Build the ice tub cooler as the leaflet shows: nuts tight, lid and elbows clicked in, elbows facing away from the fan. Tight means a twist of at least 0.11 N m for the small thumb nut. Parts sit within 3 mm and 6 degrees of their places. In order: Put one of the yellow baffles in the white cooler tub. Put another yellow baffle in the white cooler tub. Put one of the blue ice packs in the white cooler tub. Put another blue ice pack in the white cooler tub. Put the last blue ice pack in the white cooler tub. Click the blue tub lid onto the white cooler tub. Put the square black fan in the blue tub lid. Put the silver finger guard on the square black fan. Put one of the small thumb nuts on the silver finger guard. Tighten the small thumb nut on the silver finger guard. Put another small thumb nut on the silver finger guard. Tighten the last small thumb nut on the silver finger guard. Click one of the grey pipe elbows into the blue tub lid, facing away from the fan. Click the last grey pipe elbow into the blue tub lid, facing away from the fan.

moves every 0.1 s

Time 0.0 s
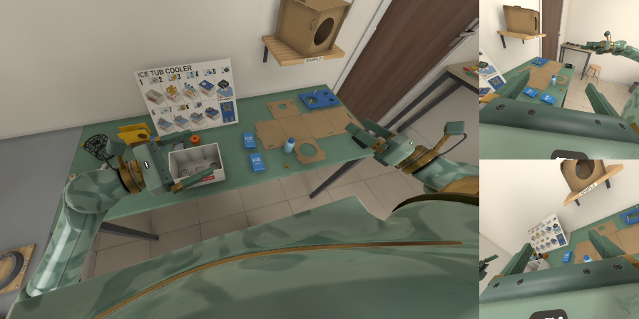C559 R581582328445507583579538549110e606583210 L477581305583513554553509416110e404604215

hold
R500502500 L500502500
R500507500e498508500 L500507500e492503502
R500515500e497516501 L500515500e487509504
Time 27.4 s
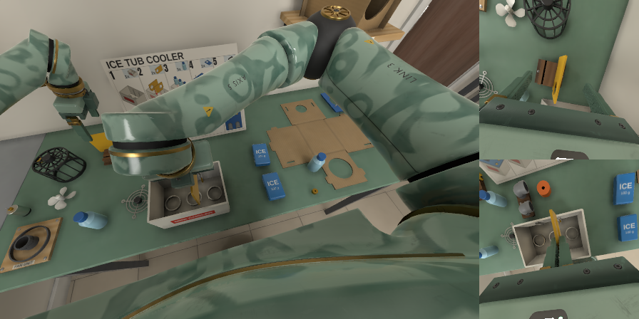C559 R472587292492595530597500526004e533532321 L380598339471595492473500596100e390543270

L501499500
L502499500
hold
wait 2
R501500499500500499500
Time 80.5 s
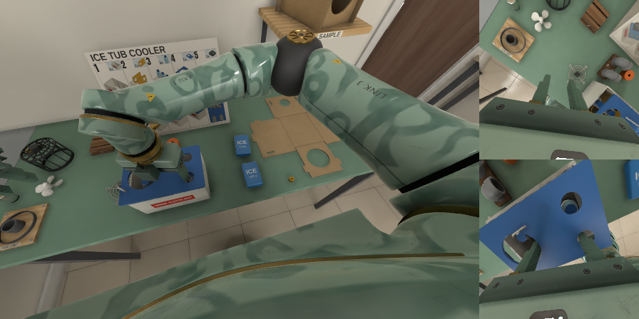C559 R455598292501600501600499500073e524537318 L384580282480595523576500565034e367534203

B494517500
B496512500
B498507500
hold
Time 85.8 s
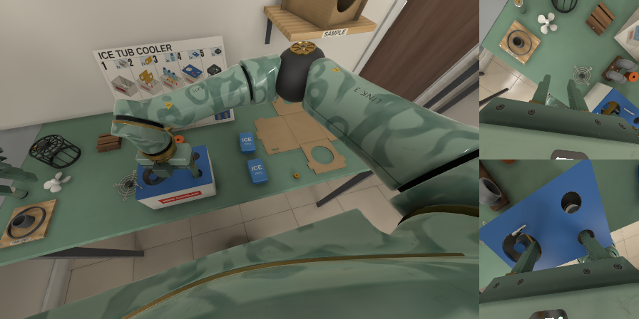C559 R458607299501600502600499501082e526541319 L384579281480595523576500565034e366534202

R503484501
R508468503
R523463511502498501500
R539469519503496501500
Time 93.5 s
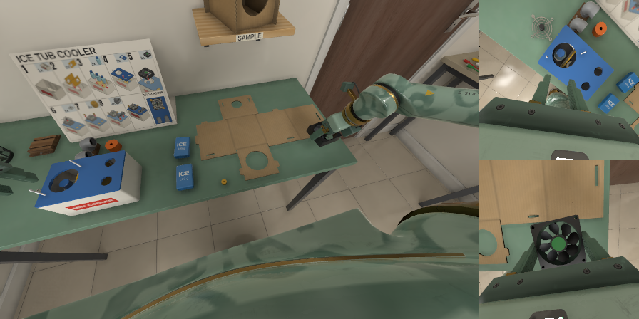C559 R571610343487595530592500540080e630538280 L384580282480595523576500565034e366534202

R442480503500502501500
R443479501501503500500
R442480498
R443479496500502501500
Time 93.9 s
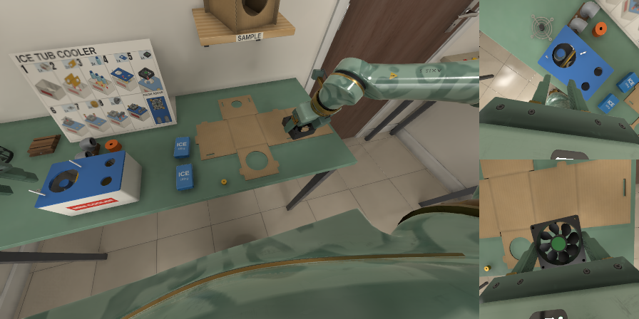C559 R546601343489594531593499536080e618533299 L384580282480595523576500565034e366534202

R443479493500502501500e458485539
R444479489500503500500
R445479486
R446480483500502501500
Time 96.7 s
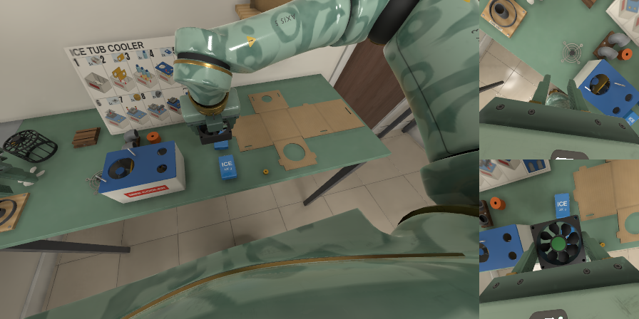C559 R483582322492595532596500526080e560519325 L384580282480595523576500565034e368534203

B502557501
B502558501
B501558500
B501556501
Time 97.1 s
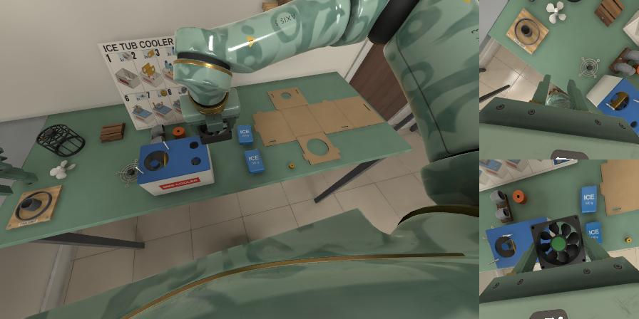C559 R483582322492595532596500526080e560519325 L384580282480595523576500565034e369534203

B501555501
B502554501
B502551500
B501547500
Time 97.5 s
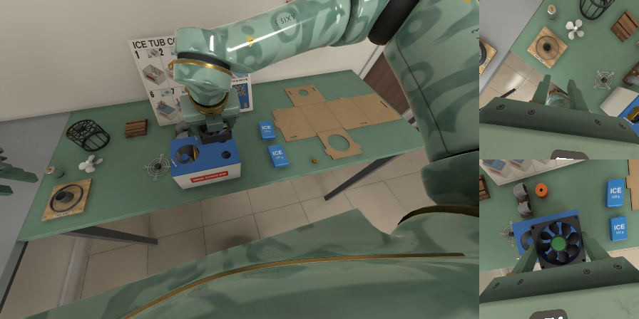C559 R483582322492595532596499526080e560519325 L384580282480595523576500565034e369534203

B501543500
B501539501
B501535501
B500529501
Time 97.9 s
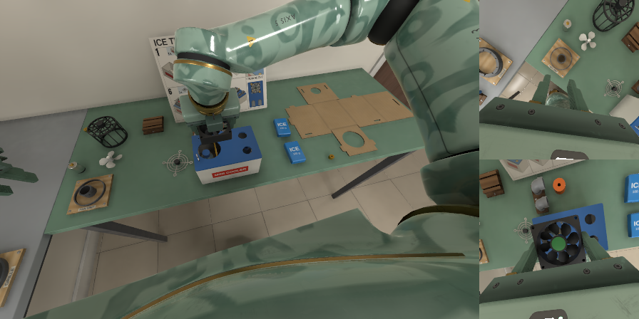C559 R483582322492595532596499526080e559519325 L384580282480595523576500565034e368534203

B500523500
B500516500
B501510500
B501505500
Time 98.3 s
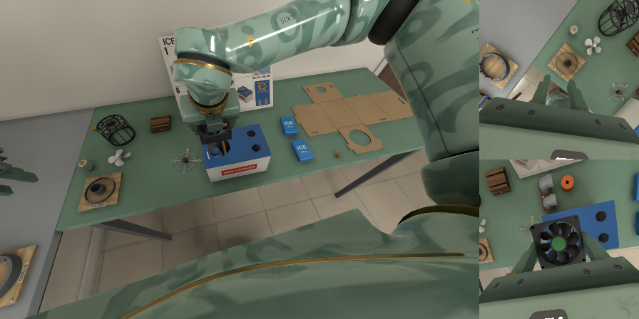C559 R483582322492595532596500526080e557519324 L384580282480595523576500565034e366534202

hold
hold
hold
hold
hold
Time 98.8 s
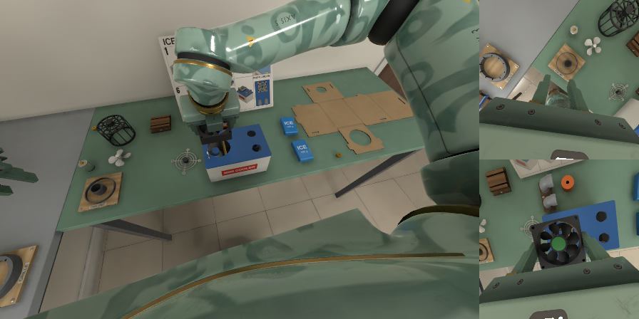C559 R483582322492595532596500526080e557519324 L384580282480595523576500565034e366534202

R501507500
R502515501500501500500
R502519501
R501516501501501500500
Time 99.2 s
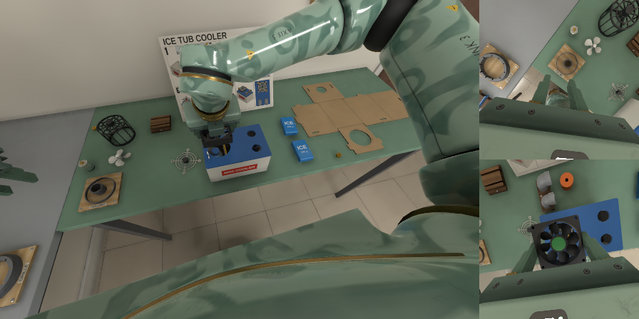C559 R483588323492595532597500526080e557522325 L384580282480595523576500565034e366534202

R501509500
hold
hold
hold
R500500500
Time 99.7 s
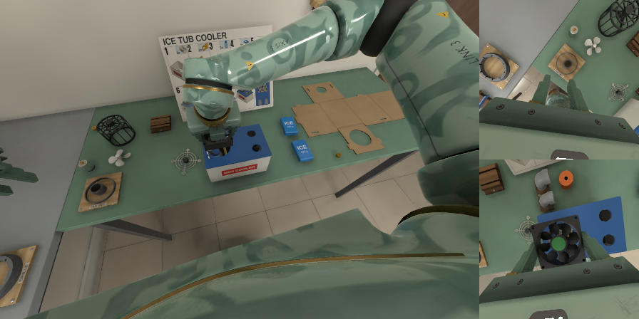C559 R484590323492594532597499525080e557524325 L384580282480595523576500565034e366534202

R501502501500501500500
R501504501
R501505501
R501505500
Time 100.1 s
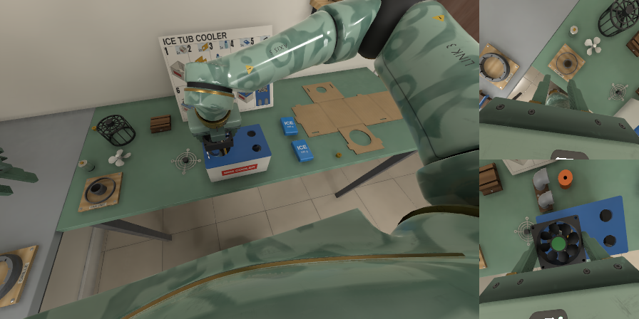C559 R484592324493594532597499524080e557525325 L384580282480595523576500565034e366534202

R500505499
R500505499
R500505500
R501505500
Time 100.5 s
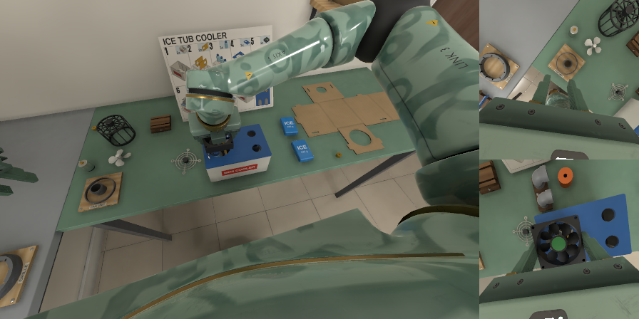C559 R484595324493594532597499524080e556526326 L384580282480595523576500565034e366534202

R501505500
R501505499
R501505499
R501505499
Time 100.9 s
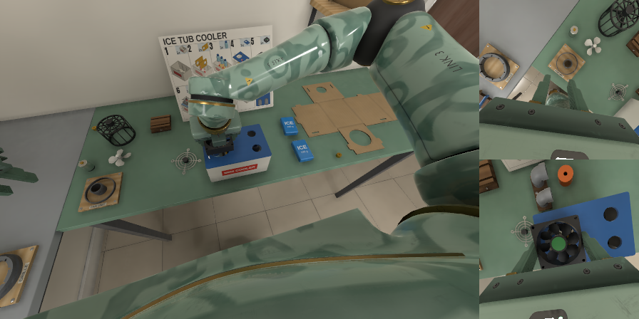C559 R484597323492594533597499524080e556528326 L384580282480595523576500565034e366534202

R501505500
R501506500
R501506500
R501505499
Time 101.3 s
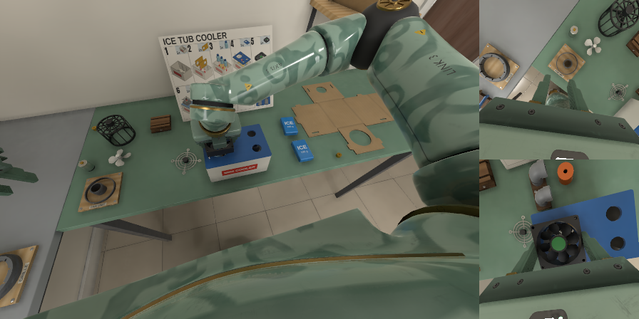C559 R484600324492594533597499524080e556530326 L384580282480595523576500565034e366534202

R501505499
R501506500
R501505500
R501505500
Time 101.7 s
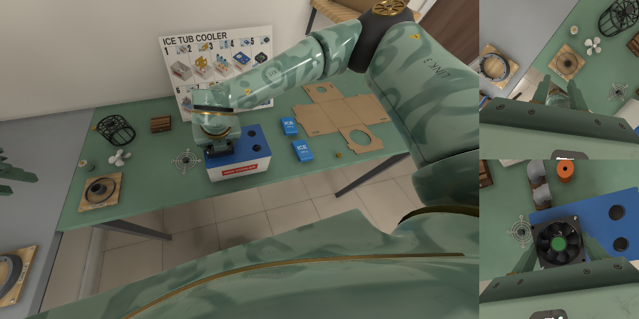C559 R484602324493594532597499524080e556531326 L384580282480595523576500565034e366534202

R500505500
R500504500
hold
R500499500
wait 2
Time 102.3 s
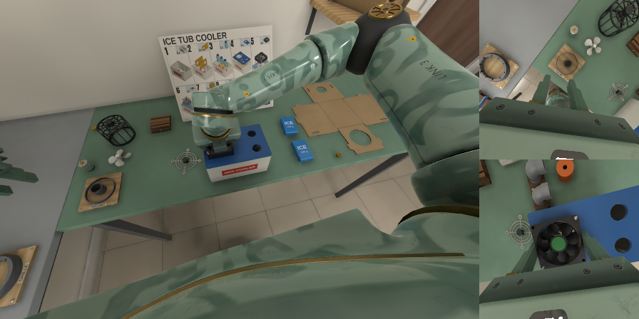C559 R484603324493594532597499524080e555532326 L384580282480595523576500565034e366534202

hold
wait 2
R501500499500500500514
R501499499
hold
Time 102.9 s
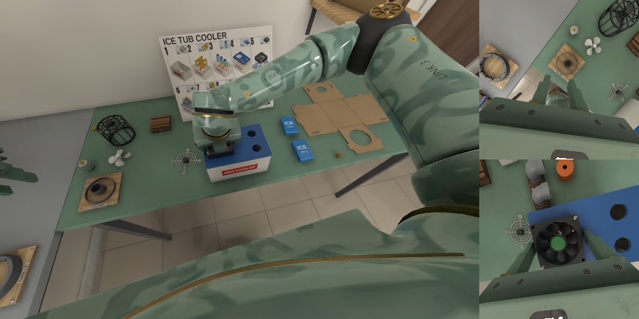C559 R484603324493594532597499524094e556532326 L384580282480595523576500565034e366534202

hold
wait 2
R501484500 L511504507500504500504
R504468501 L523510515500508500500
R516459505500502500500 L534515523500511500500
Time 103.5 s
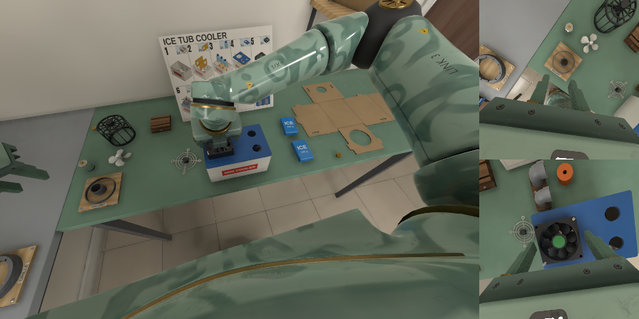C559 R485597324493594532597499524094e557528326 L389582285481595524579500561038e365534207

R531459510500503500500 L542519527500514500500
R546471515500504500500 L547520530500515500500
R556487518499504500500 L547520530500515500500
R561496519499505499500 L547520531501516499500e511505551
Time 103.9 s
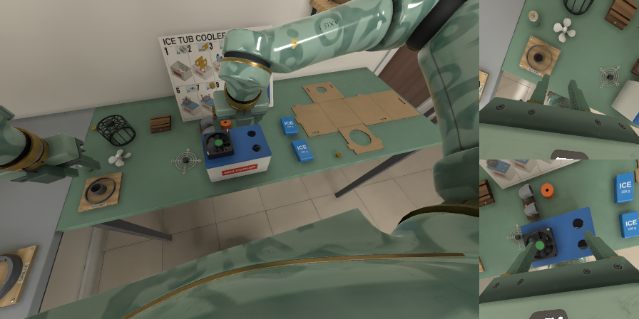C559 R502584330494594532598500520094e577521323 L407590297486595527590501543038e366535228

R563499518500506499500 L547520531501516499500
R563500515500505499500 L546520531501516500500
R563500512500505500500 L546521530500516500500
R563500508500505500500 L546520530500516499500
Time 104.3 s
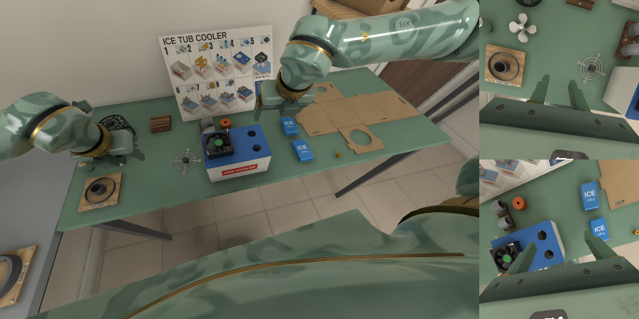C559 R528584337496595532599500512094e602523312 L427599310493595529598501521038e374539249

R564500504500505499500 L546520530501516499500
R564500500500505499500 L545521530501515500500
R565500497500506499500 L542522528501514500500
R565501493500506499500 L530522520501510500500
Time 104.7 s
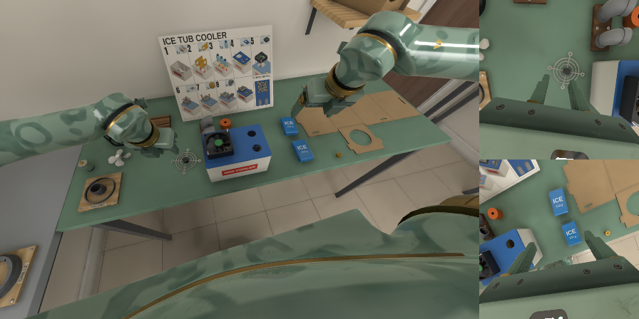C559 R555584337498595532600500505094e623530292 L446608323500595530600500499038e386545266

R564501491500505499500 L516522511501506499500
R562504489500505499500 L505514504
R560511489500505499500e517524442 L501505501
R554526491500504499500e511521450
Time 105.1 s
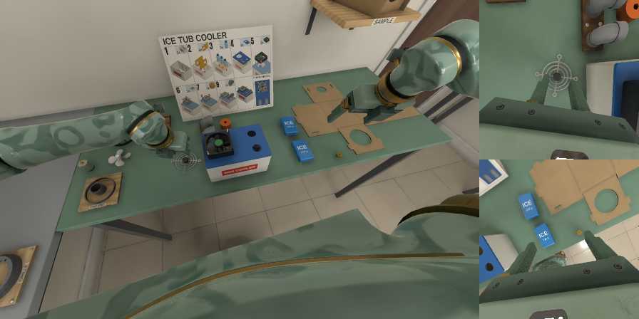C559 R581586334500595532600500498094e635539267 L450615326502595531600500494038e390549268

R544541493499503499500e506517461
R528552495499502499500e502510478
R513556498e501501494
R504549499e501492506
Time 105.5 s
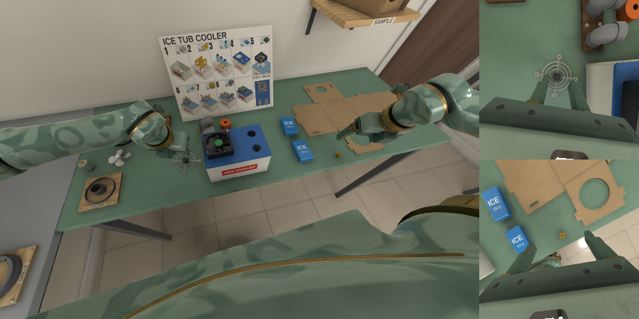C559 R594607332501595532600500495094e636544257 L450615326502595531600500494038e390549268

R501536499e500490511
R500520499
hold
hold
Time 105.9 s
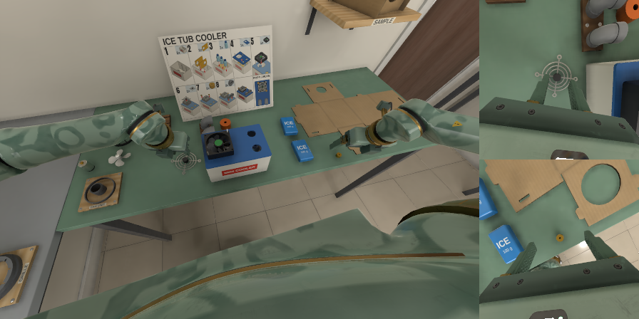C559 R595617331502595532600500495094e636541260 L450615326502595531600500494038e390549268

hold
L499509501
L499517501500501501500
L499521501
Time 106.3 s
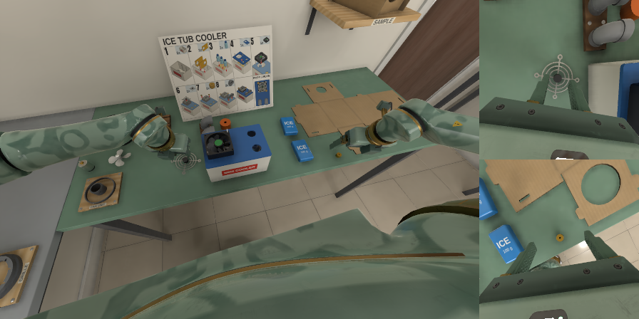C559 R594617332502595532600500495094e636541260 L450619327502595531600500494038e390551268

L500521500500500500500
L500520500
L500518499
L500511499
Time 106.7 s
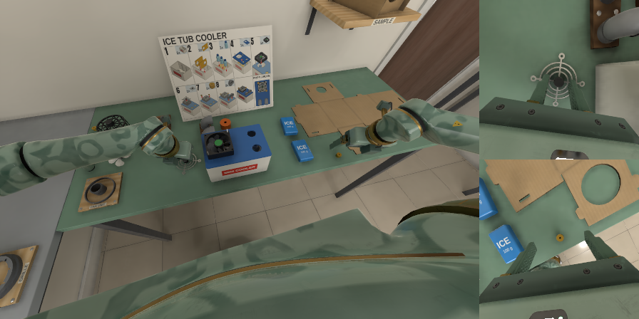C559 R594617332502595532600500495094e636541260 L450627327502595530600500494038e392556268

L500504500
L500500500
hold
L500500499500500500475
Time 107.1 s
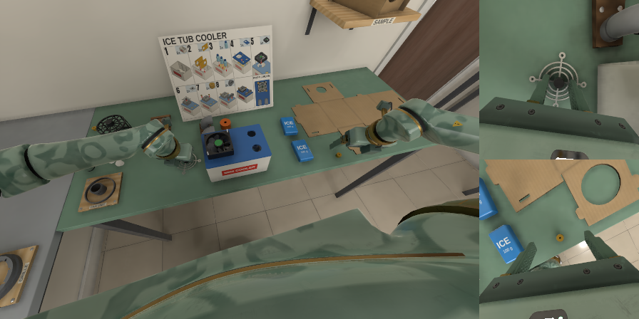C559 R594617332502595532600500495094e636541260 L450628327502595531600500494038e392557268

hold
hold
hold
L500497500
L500483500500500500493
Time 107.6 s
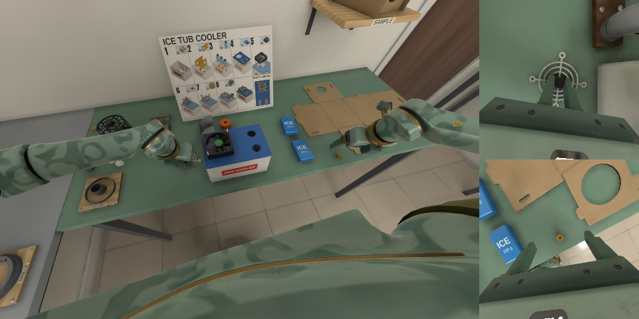C559 R594617332502595532600500495094e636541260 L450628327502595531600500494018e392557268

L500467500500500500504
L500450500
L501440500e494462503
L503436499500501500500
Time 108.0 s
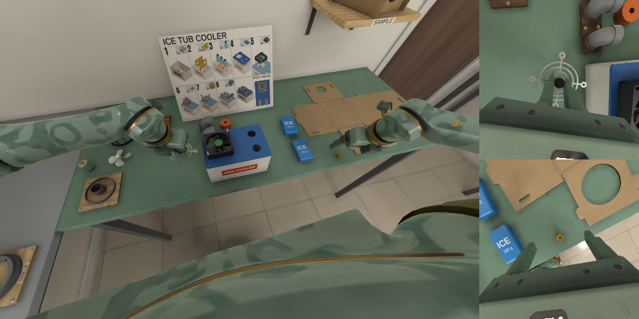C559 R594617332502595532600500495094e636541260 L450609327502595531600500494018e389546269

L509438499500504500500
L528452497499514500500
L548468496500524500500
L561484495500529500500
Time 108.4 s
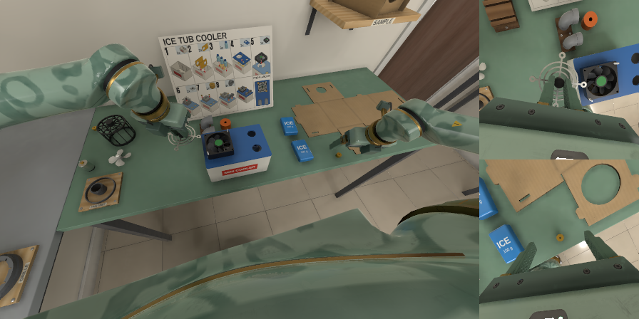C559 R594617332502595532600499495094e636541260 L461589326507595530597501475018e394534273

L563493495500530499500
L550502495500524498500
L534508496500516498500
L517507498500509499500
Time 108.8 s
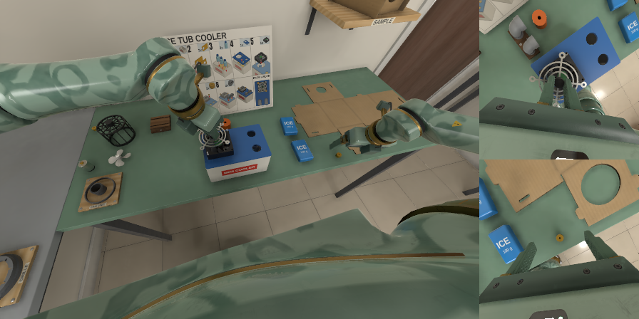C559 R594617332502595532600500495094e636541260 L482589324518595525582500443018e405534281

hold
hold
hold
L500500500
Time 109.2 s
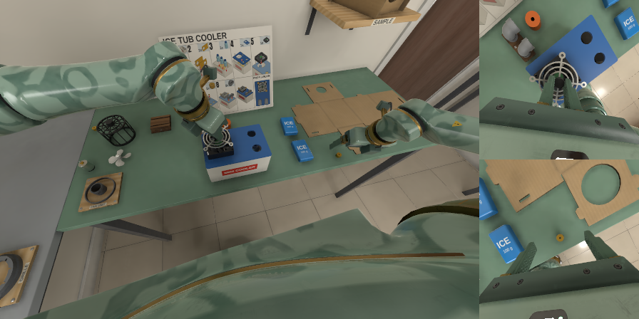C559 R594617332502595532600500495094e636541260 L484590324519595525580499441018e406535282

L501501501500499501500
L501503502
L501504501
L500505500
